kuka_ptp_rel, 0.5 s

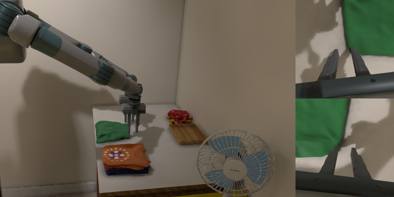R joints 60 7 -93 48 73 -63 -36, 682 -52 827, 1 5 -100, 99 -16 0, 34. L joints 60 7 -90 40 75 -64 -64, 706 95 828, -1 -5 -100, -99 16 0, 34. Torso joints 938. Base. Camera 171 -1498 1539, 36 88 -32, 93 -36 5

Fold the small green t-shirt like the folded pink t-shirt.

R: PTP_REL {A1 3.87, A2 6.41, A3 -0.28, A4 13.20, A5 -0.01, A6 -4.10, A7 6.18}
L: PTP_REL {A1 4.52, A2 6.80, A3 -2.41, A4 13.11, A5 1.71, A6 -3.22, A7 6.15}
